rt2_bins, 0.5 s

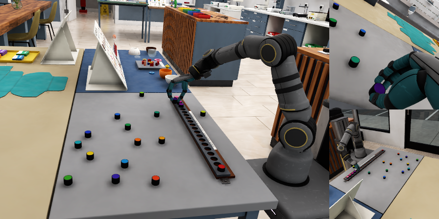R 353 -367 856, 21 19 -96, 92 -36 13, 14, tips 13 25 104, 20 52 105, 5 52 105. Base. Camera 700 678 1280, -26 -88 -40, -97 25 7

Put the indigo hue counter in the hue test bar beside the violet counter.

0 112 137 124 128 129 141 254 128 128 128 128 128 128 128 128 128 128 128 128
